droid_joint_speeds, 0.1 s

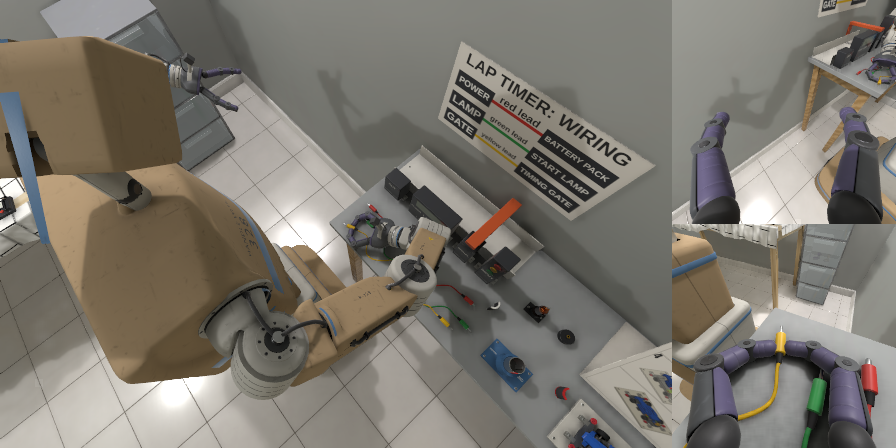R joints 58 14 -99 39 -53 57 92, 335 -63 3, -36 83 -44, 92 40 0, 6, tips 0 -16 128, 0 8 130. L joints -33 45 56 109 -70 21 132, 325 443 197, 72 -56 -41, -60 -80 2, 126, tips 0 75 146, 0 -74 147. Torso joints 536. Base. Camera 126 -363 917, 18 34 -92, 76 -64 -9

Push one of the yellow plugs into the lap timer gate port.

[0.00, 0.00, 0.00, 0.00, 0.00, 0.00, 0.00, 1.00, 0.000, 0.000, 0.000, 0.000, 0.000, 0.000, 0.00, 0.00, 0.00, 0.00, 0.00, 0.00, 0.00, 0.00, 0.000, 0.000, 0.000, 0.000, 0.000, 0.000, 0.000, 0.000, 0.000, 0.00]
